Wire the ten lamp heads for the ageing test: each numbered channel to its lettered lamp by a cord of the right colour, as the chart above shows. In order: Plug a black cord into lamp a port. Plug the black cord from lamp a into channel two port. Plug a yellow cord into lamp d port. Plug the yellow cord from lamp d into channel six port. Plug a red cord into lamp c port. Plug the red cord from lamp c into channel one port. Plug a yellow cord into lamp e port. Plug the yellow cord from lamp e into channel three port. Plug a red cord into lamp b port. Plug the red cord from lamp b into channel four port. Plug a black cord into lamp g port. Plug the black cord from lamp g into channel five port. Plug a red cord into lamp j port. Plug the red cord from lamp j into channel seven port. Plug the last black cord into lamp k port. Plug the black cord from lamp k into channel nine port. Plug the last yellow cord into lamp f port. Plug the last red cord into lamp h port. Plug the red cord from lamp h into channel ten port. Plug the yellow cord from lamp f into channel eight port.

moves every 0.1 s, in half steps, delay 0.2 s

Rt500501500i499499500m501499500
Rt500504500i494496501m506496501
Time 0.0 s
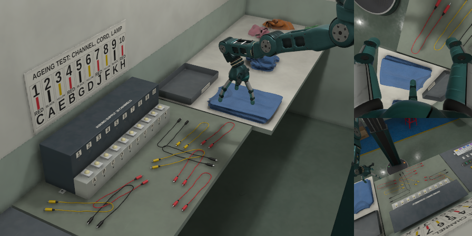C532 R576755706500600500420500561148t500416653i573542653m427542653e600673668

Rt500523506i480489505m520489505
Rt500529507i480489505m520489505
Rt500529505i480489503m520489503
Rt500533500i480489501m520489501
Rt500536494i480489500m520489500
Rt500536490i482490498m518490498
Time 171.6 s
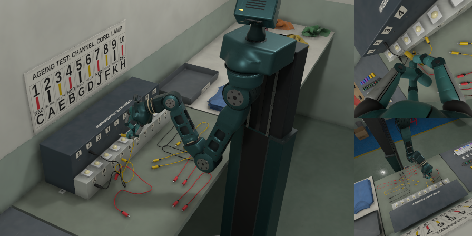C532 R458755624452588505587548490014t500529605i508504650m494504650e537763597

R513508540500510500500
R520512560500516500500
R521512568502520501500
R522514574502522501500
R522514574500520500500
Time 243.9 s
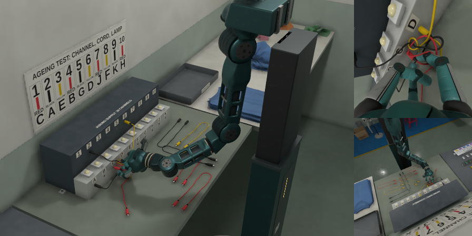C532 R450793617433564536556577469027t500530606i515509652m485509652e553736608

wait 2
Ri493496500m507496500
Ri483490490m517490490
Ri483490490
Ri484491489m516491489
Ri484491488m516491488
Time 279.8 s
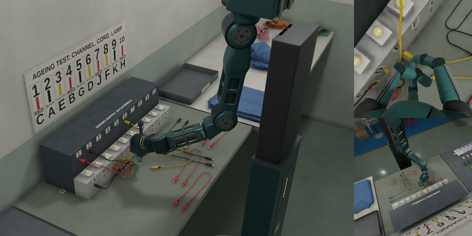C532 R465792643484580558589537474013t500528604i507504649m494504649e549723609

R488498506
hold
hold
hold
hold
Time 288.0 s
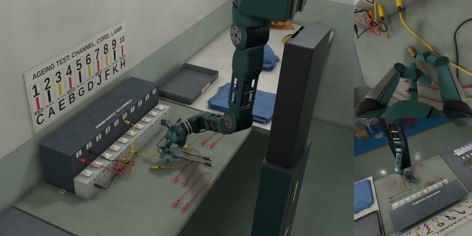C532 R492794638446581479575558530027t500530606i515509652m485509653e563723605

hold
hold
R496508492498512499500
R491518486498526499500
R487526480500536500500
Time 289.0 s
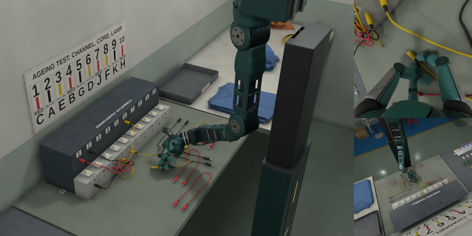C532 R488802634443582493581558508026t500530606i515509652m486508652e567723600

Ri502501503m497502502
Ri503502503m495503502
Ri492495500m508495499
Ri483490490m517490490
Ri485491490m516491490
R498504499500500500500i491496493m510495493
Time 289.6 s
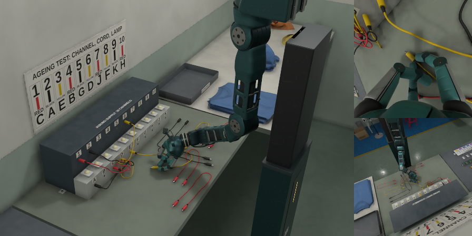C532 R488802635442581494581558508020t500530606i511506652m489507652e566723600

R498502499i493497495m508496495
Ri493497496
Ri493497496
Ri493497496
Rt500499498i493497496
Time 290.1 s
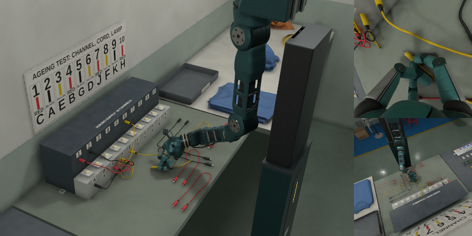C532 R488803634442582494581558508016t500530606i508505649m492505649e566723600

Ri493497497
hold
hold
hold
R498500499
R498498499
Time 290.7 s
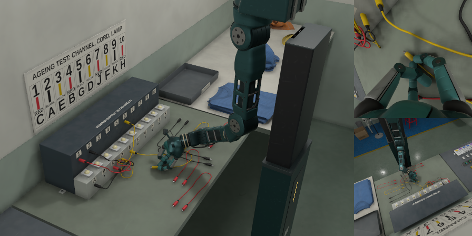C532 R488803634442582494581558508016t500529604i508505650m492505649e566723600

R498496499
R498492499
R497478500t500501502i493496496
R493458500503500502500t500500499i491495494
R473428500511502508500i489494493
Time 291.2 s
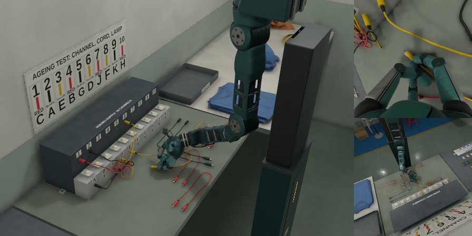C532 R488802634443582494581558508014t500529605i508504650m493504649e567723599

R451404498519506512500i489494492m508496495
R430388493521510518500i489494493
R419386484519512522500t500500501
R412390477512514524500
R407396470505518524500
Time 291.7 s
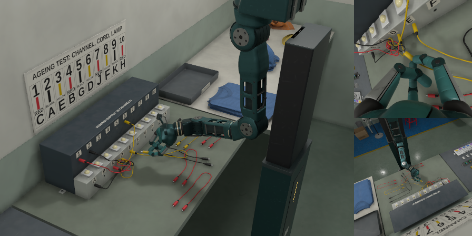C532 R477780634435576507576564512014t500529604i507504649m492504649e574722594

R407406467496526519500
R410418467489532514500
R424444471485534506500
R443474472480532497500
R455502473477532488500
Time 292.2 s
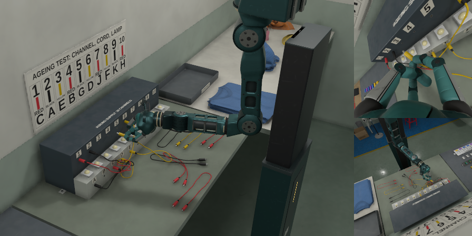C532 R453756626427565521566575496014t500529605i507504649m492504649e573723602

R464534475477536478500
R467552480480534473500
R466544495487522478500
R467524507494510488500
R480510510
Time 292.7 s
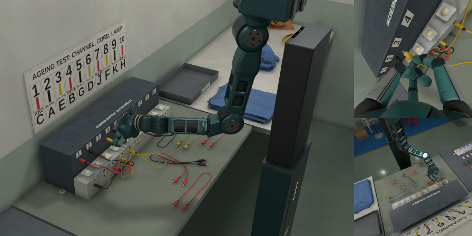C532 R442763620447580527571560462014t500529605i507504649m492504649e551722603

R494504505
R500500503
hold
hold
R491502506494502488500
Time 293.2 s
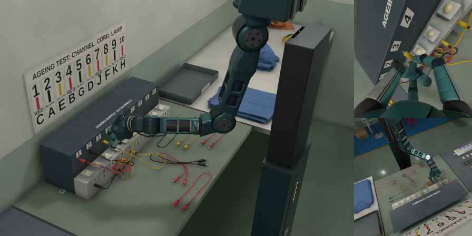C532 R439764622448581527571558461014t500529605i507504649m492504649e547722603

R484504511488504476500
R482510511488502476500
R487520508490502483500
R490516507
R488506506
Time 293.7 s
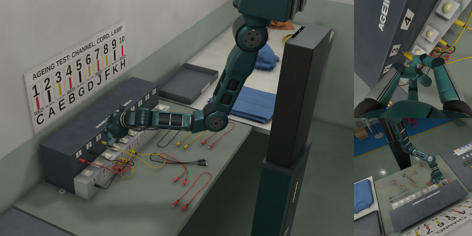C532 R437767624461590522578544456014t500529605i507504649m492504649e539720604

R488500506
R489498504
hold
R495498504
hold
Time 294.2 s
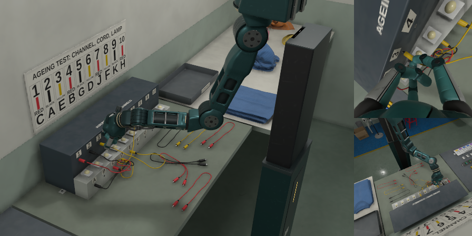C532 R435768624462590521578543455014t500529605i507504649m492504649e536719604

hold
R499500502506500509500
R499500502511500518500
R503500500515500526500
R503498500516500529500
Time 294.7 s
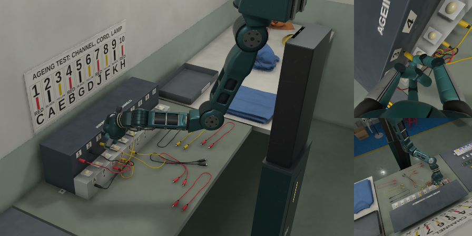C532 R435768625459588523577547456014t500529605i507504649m492504649e537719604

R504500498517500528500
R501502498515500526500
R502502497514500525500
R501502498512500524500
R494500501508500516500
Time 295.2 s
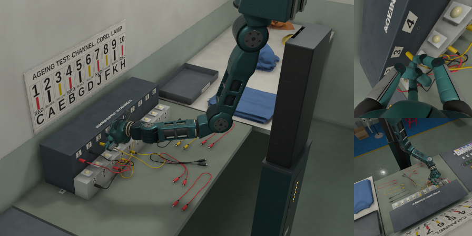C532 R436767624439571535562570464014t500529605i507504649m492505649e545721603

R486498505504500508500
R480496510
R478498513502500501500
hold
Rt500501501
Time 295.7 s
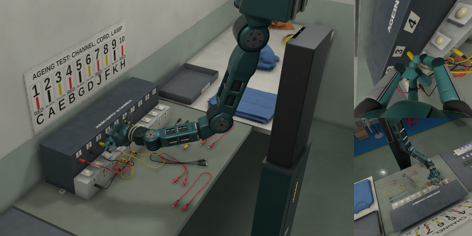C532 R435768624434565537557576467015t500529605i507504649m492505649e544721602

R496498502t500501502
R504496498
R507498498
Rt500499498
hold
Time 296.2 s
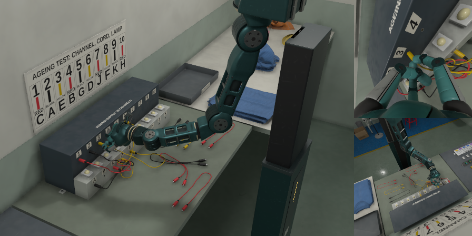C532 R434767625434565537556576468015t500530607i507504649m491505649e544721602

hold
Ri508505499m492505499
hold
Rt500500501m492505499
Rt500501501i508505503m493504502
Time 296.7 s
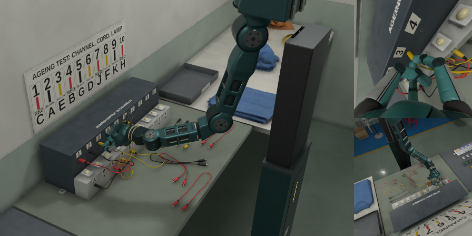C532 R434767625434565538556576468017t500529604i508505648m490506648e544721602

Rt500501502i504502504m498501504
Ri501501503m501499503
Ri499499502m503499503
Ri498499501
hold
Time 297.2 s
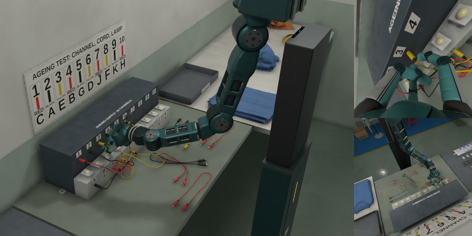C532 R435767625434565538556576468030t500530606i517510652m483510651e545721602

hold
R503480500
R512460501500498500500
R536452519504492498500
R564460541508484496500
R589476562510478493500
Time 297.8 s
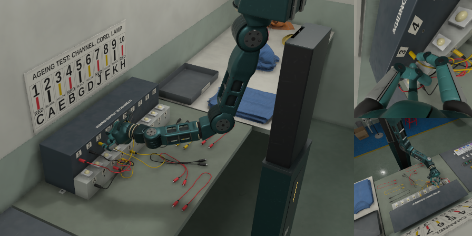C532 R435764625434565537556576468027t500530607i516509652m484509653e547721603

R602494574512476491500
R607506581513478490500
R605510580513482490500
R601508576511488488500
R599508575510492487500
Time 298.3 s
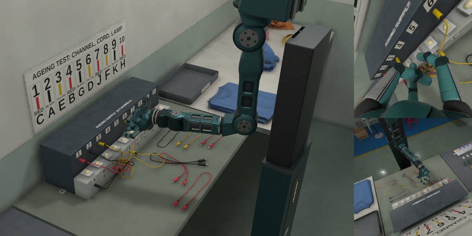C532 R457759640432567531566574485027t500530607i516509652m484509653e571723602

R597510574507494488500
R596512572506496489500
R591510571507496490500
R585510567507496490500
R569508555503496492500
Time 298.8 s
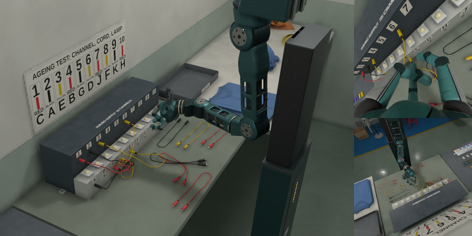C532 R483761659436571531573568496027t500530607i516509652m484509653e574721591

R548506539502498494500
R524504521
hold
hold
R500500500
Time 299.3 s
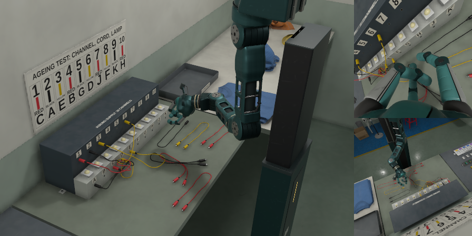C532 R499763671439573532577564501027t500530607i516509652m484509653e568722590

hold
B500500505
B499500513
B498500524
B498500533
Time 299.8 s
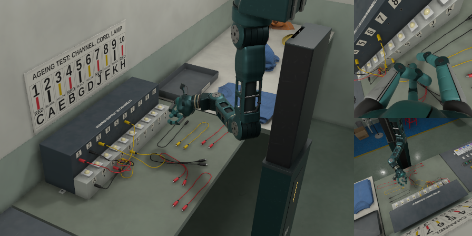C532 R498763670439573532577564501027t500530607i516509652m484509653e568722591

R500498497500498500500 B497500542
R498500499 B497500551
B496500559
R498500499 B496500566
B495500572
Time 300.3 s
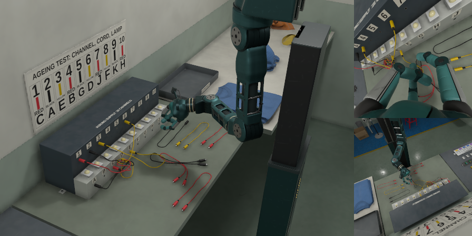C532 R489763657435573522576564512027t500530607i516509652m484509653e569722589

B495500577
B494500581
B494500584
B494500586
B494500587
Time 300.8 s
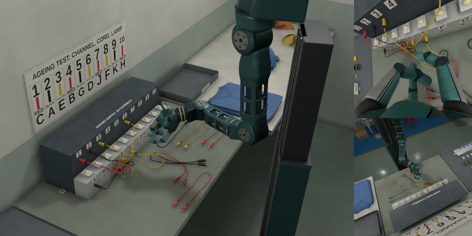C532 R478763630432573504570564532027t500530607i516509652m484509653e573722585

B494500587
B494500585
B495500582
B495500578
B495500574
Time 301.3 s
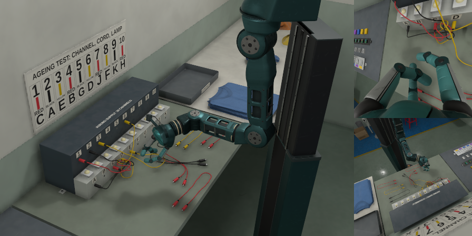C532 R475763593434573482556564553027t500530607i516509652m484509653e580722582

B495500568
B496500561
B496500553
B497500544
R499500502 B497500535
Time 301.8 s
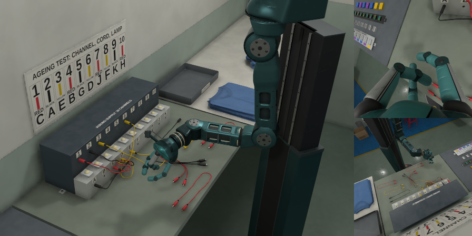C532 R479763569440573468543564564027t500530607i516509652m484509653e584722581

B498500525
B499500515
R500500503
hold
hold
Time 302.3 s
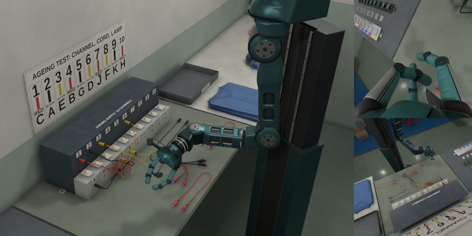C532 R483763559443573462536564568027t500530607i516509652m484509653e586722581

hold
hold
R500502500
R500512500e500512500
R500528500e500528500
R500544500e500542500
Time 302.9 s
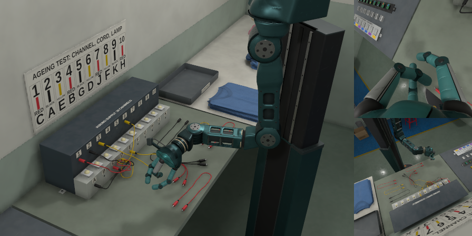C532 R483763560443573462537564568027t500530607i516509652m484509653e586722581

R500550500e500546500
R500552500e500546500
R500544500e500544500
R500530500e503540500
hold
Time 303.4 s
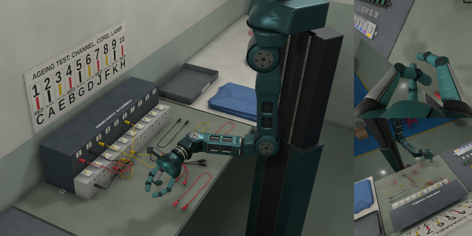C532 R483775560443573462537564568027t500530607i516509652m484509653e586734581

R501502498
hold
hold
hold
R510500513500498497500
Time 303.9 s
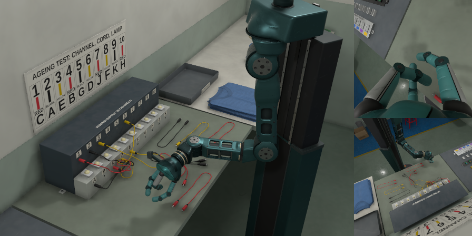C532 R483778559443573462537564568027t500530607i516509652m484509653e586737581

R527498528498496493500
R547500548495494486500
R563506563495492484500
R572526574496490479500
R575546577495490476500
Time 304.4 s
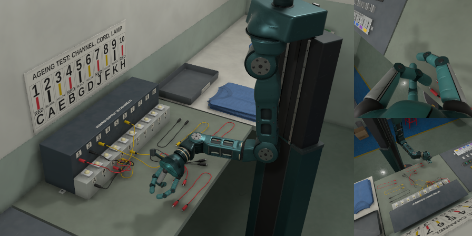C532 R488778565447575459538563568027t500530607i516509652m484509653e587736578

R569560572494490478500
R561564561497490480500
R545552544498492486500
R528536529500494490500
R515520516500496493500
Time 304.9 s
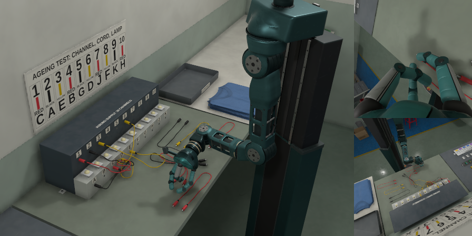C532 R506789582464580452542560568027t500530607i516509652m484509653e580737576

R507510508
hold
hold
hold
R494512491
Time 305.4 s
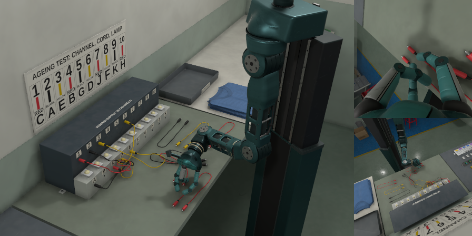C532 R511794586469581451543558569027t500530607i516509652m484509653e576737579

R490524483
R488532479500498500500
R488532483
R491530488
R496526492
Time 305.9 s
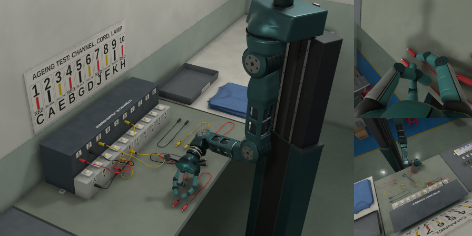C532 R509799583470581450543558569027t500530607i516509652m484509653e576738580

R500516497
hold
R501510498501500498500i502501501m498501501
Ri502501502m497502502
Ri492495500m508496500
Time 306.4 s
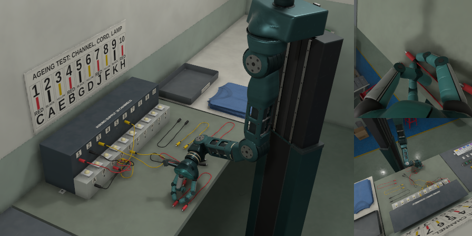C532 R508802582469581450542559569026t500530607i515508652m486508652e575737581

Ri485491492m516491490
Rm515491490
Ri494497496m509496494
Ri495499498m507497497
Ri496499499m506497497
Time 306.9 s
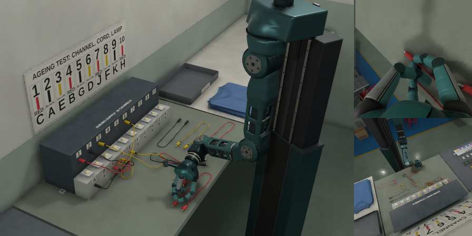C532 R508803582469581451543558569016t500530607i508505650m492504649e575738581

Rt500499498i496499499m507496497
R498502499
hold
hold
hold
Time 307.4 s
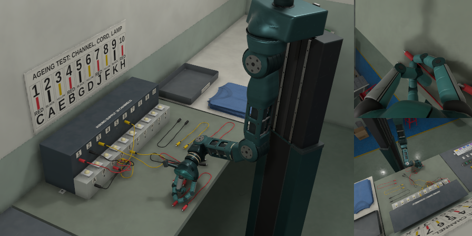C532 R508803582470581451543558569016t500529605i509505650m492505649e575738581

R498500499
R498498499
R498496499
R498492499
R497480500t500501502i493496496m507496496
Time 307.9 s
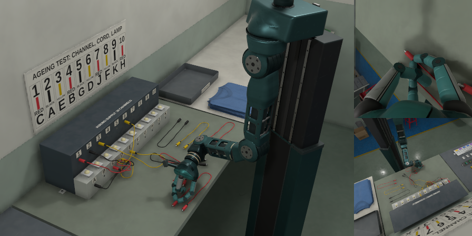C532 R508803582470582451543558569015t500529605i509505651m493504649e575738581

R492466501502504504500t500500499i491495495m509495495
R471446498506514512500i490494494m510495494
R448432496510524523500i489494494m511494493
R425420493510534533500i489494494m511494493
R415414493507540538500t500500501i489494494
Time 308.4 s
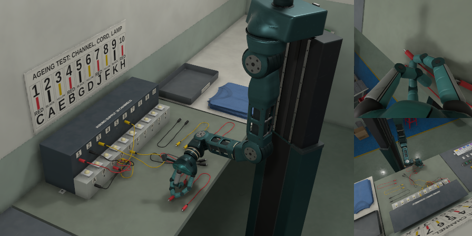C532 R503794582462581455544558568014t500529604i508505650m494504649e578737578

R408410496502544537500
R406410499498546536500
R408416503492546531500
R411426508485548526500
R414440518480550520500
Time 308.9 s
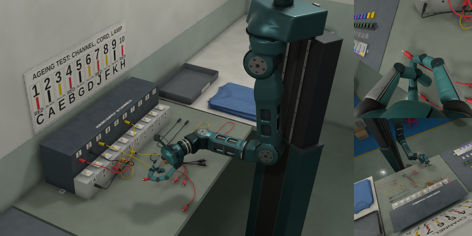C532 R480772581428566478548569554013t500529605i507504650m494504650e588736575

R421454525478552513500
R428478536475554504500
R437498540474556495500
R451516538477548490500
R467526533482538487500
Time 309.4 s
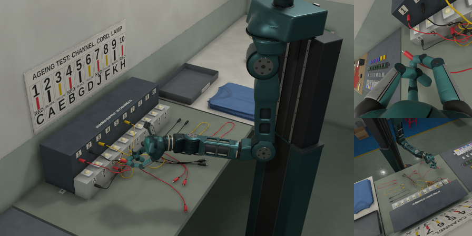C532 R460760588417556502556581516013t500529605i507504650m494504650e584737582

R476534532488534483500
R479540532487534480500
R480564540485540474500
R481588546483546467500
R478600539487538470500
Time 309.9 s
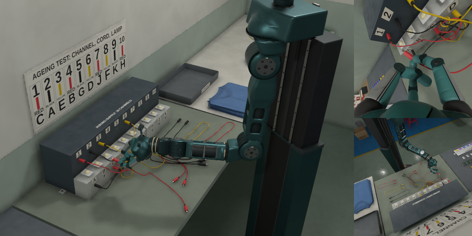C532 R452768597429568519566573483013t500529605i507504650m494504650e572738583

R476588522493524480500
R479556494497512490500
R482522474
R491504476
R497500488
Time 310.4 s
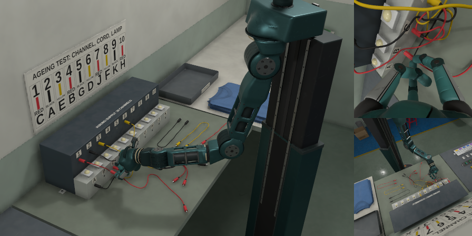C532 R447789603449581528571558461013t500529605i507504650m494504650e554736583

R498500496
hold
hold
hold
R498500503496500492500
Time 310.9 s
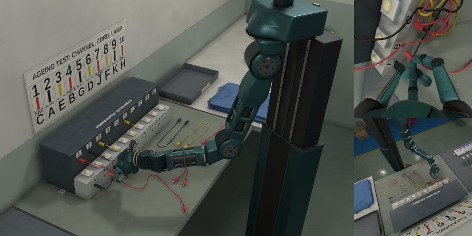C532 R446789600449581528571558461013t500529605i507504650m494504650e552735582

R492500504492502484500
R485500506488502479500
R485506506488502479500
R490512507492500484500
R493518502496500492500
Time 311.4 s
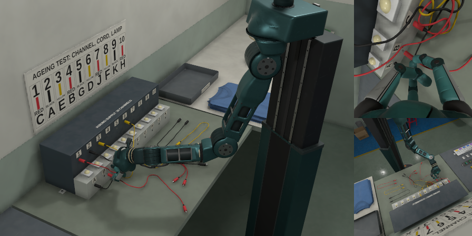C532 R444789601458588523577548457013t500529605i507504650m494504650e548734582

R495516504
R491506506
R490500507
R488498506
Rt500501502
